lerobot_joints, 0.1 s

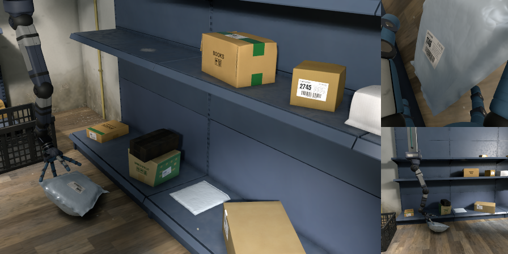R joints -104 -27 53 -1 -66 2, 47 -196 177, 15 -63 -76, -17 74 -65, 150, tips 0 -86 147, 114 0 129, 0 87 147, -115 0 129. Torso joints 12. Base. Camera -485 -2118 1217, 53 76 -38, 82 -57 1
{"j1.pos": -104.3, "j2.pos": -27.2, "j3.pos": 53.2, "j4.pos": -1.1, "j5.pos": -66.4, "j6.pos": 1.9, "grip.pos": 100, "thumb_x.pos": 0.0, "thumb_y.pos": -86.3, "thumb_z.pos": 146.8, "index_x.pos": 114.5, "index_y.pos": -0.2, "index_z.pos": 129.1, "middle_x.pos": 0.1, "middle_y.pos": 86.9, "middle_z.pos": 147.0, "ring_x.pos": -114.6, "ring_y.pos": -0.1, "ring_z.pos": 129.0, "t1.pos": 11.9, "forward.pos": 0.0, "left.pos": 0.0, "turn_left.pos": 0.0}

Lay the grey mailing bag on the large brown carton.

{"j1.pos": -103.9, "j2.pos": -28.6, "j3.pos": 54.3, "j4.pos": -0.5, "j5.pos": -66.3, "j6.pos": 1.1, "grip.pos": 100, "thumb_x.pos": 0.0, "thumb_y.pos": -86.2, "thumb_z.pos": 146.9, "index_x.pos": 114.5, "index_y.pos": -0.2, "index_z.pos": 129.0, "middle_x.pos": 0.1, "middle_y.pos": 81.9, "middle_z.pos": 147.9, "ring_x.pos": -114.8, "ring_y.pos": -0.1, "ring_z.pos": 128.7, "t1.pos": 11.9, "forward.pos": 0.0, "left.pos": 0.1, "turn_left.pos": 0.0}
